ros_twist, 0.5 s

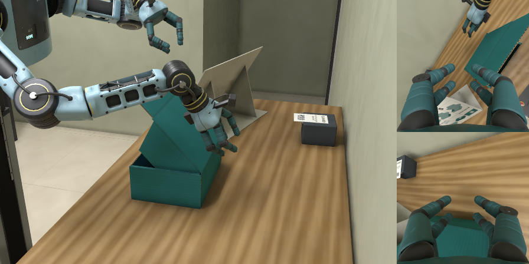R 680 -187 176, 52 27 -81, -8 -93 -36, 40, tips 19 -28 131, 19 28 131, -19 28 131, -19 -28 131. L 508 32 374, 59 -36 -72, -79 -42 -44, 28, tips 18 22 131, 19 -22 131, -19 -22 131, -19 22 131. Base. Camera 709 -1193 636, -9 91 -40, 99 11 1

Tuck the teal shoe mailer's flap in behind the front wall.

right_twist: {linear: {x: -0.010, y: 0.047, z: -0.070}, angular: {x: 0.01, y: 0.18, z: 0.19}}
right_gripper: {position: 0.040}
right_thumb: {thumb_x: 0.000, thumb_y: 0.000, thumb_z: 0.000}
right_index: {index_x: 0.000, index_y: 0.000, index_z: 0.000}
right_middle: {middle_x: 0.000, middle_y: 0.000, middle_z: 0.000}
right_ring: {ring_x: 0.000, ring_y: 0.000, ring_z: 0.000}
left_twist: {linear: {x: -0.101, y: -0.148, z: -0.057}, angular: {x: 0.34, y: -0.35, z: -0.50}}
left_gripper: {position: 0.028}
left_thumb: {thumb_x: 0.000, thumb_y: 0.000, thumb_z: 0.000}
left_index: {index_x: 0.000, index_y: 0.000, index_z: 0.000}
left_middle: {middle_x: 0.000, middle_y: 0.000, middle_z: 0.000}
left_ring: {ring_x: 0.000, ring_y: 0.000, ring_z: 0.000}
cmd_vel: {linear: {x: 0.000, y: 0.000}, angular: {z: 0.000}}
